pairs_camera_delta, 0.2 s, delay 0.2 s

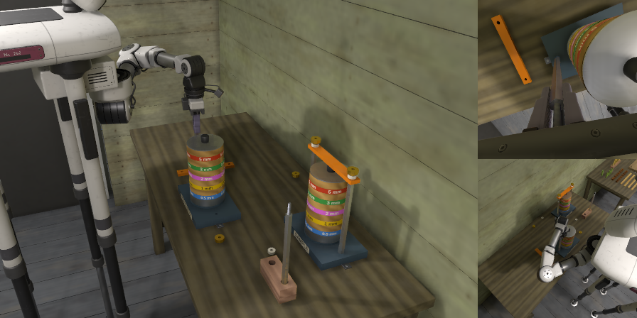R -149 -109 1534, 0 87 49, 22 47 -85, 16. Base. Camera 1673, 0 -87 -49

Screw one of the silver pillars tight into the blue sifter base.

position x=+0 y=+0 z=+0 rotation rx=+0.1 ry=+46.6 rz=+25.3 grip=-16 | base forward=+0 left=+0 turn_left=+0.0
